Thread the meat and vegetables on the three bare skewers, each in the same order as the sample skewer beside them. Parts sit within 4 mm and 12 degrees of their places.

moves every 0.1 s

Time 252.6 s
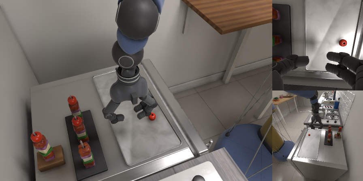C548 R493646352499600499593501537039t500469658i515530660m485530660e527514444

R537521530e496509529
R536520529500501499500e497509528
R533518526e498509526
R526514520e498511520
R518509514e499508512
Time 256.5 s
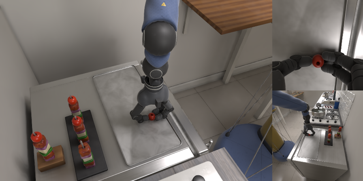C548 R510670366500600500593500536020t500476658i515519660m485519660e524528459

hold
R501487499t500503499i500498499m500497499e501491499
R499474497
R492466490
R484464483m500497499
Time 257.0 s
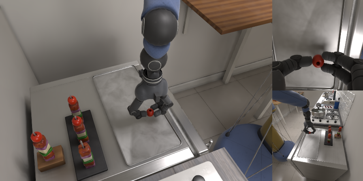C548 R507659363500600499593500536019t500477658i515519660m485519660e525521458

R477468477
R471470472t500503499i500498499m500496499
R468474470i500497499e504489467
R468475469
R468476469t500504499
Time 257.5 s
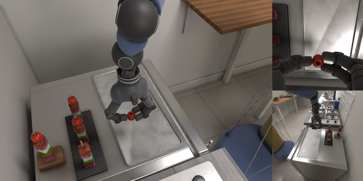C548 R490644348501600500593499536018t500477658i515518660m485518660e527514443

R468476469
R468476469
R468476468
R469477469
R468477469
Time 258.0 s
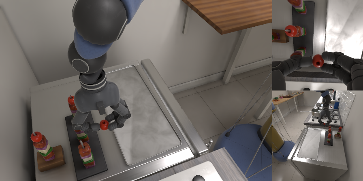C548 R470631331501600500593499536018t500478658i515518660m485518660e532513420

R469479471
R472480473
R479483478
R486487485
R494493493
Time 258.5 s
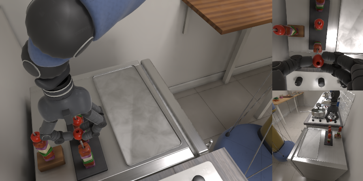C548 R457623319501600500593500536018t500478658i515518660m485518660e541518393

hold
hold
hold
R503510503
R503520504
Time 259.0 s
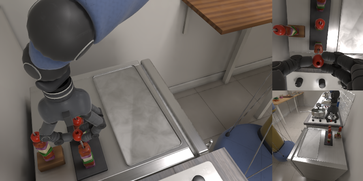C548 R457626320500600500593500536018t500478658i515518660m485518660e542519392

R502519504
R501512502
R502509501
R503510500
R503512500
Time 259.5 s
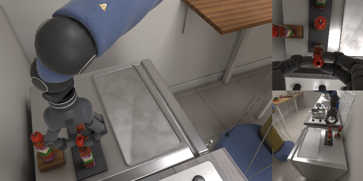C548 R457633320500600500593500536018t500478658i515518660m485518660e541524393

R503515501
R502515501
R502512500
R503506500t500503499m500496498
hold
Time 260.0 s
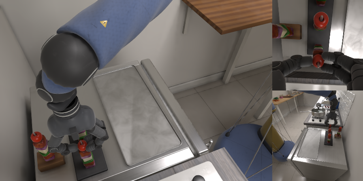C548 R457640320500600500593500536018t500478658i515518660m485518660e540529392

hold
hold
hold
R503499502
R504499502
hold
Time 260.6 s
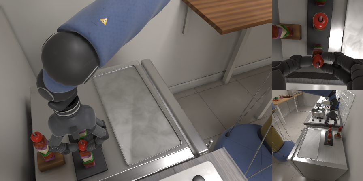C548 R457640321500600500593500536018t500477659i515518660m485518660e540528393

hold
R503500501t500502499
Rt500501500i500499500m500499500
Rt500499500i500501500m500501500
R503497500t500498500i500503500m500502500
R503487500t500497500i500504500m500504500
R502474501t500496500i500505500m500505500
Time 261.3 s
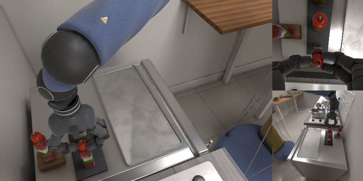C548 R458638320500600500593500536022t500475659i515520660m485519660e540527394

R503461502t500496500i500505500m500506500
R506455503t500499500i500504500
R513460511m500503500e497471515
R520469519e491469532
R527477527e488471545
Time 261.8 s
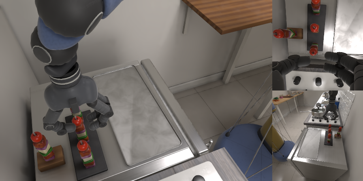C548 R462618325499600500593501536030t500473659i515525660m485525660e537508406

R533483531e488477551
R535484532
R534485531
R527489524
R520493516
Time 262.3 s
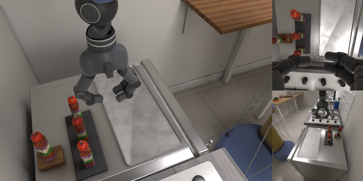C548 R479610341499600499593502536030t500473659i515525660m485525660e533496435

R511496507
hold
hold
hold
hold
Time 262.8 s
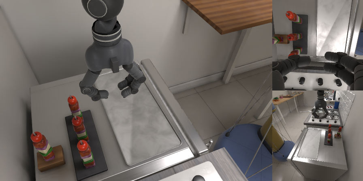C548 R481609343500600500593500536030t500473659i515525660m485525660e532495437

hold
hold
R501499499
hold
hold
hold
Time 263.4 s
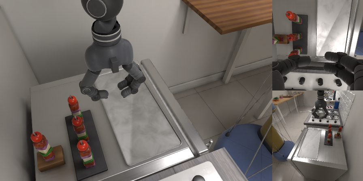C548 R481609343500600500593500536030t500473659i515525660m485525660e532495437

hold
hold
hold
hold
hold
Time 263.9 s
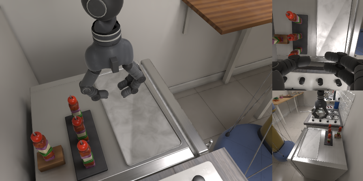C548 R481609343500600500593500536030t500473659i515525660m485525660e532495437

done
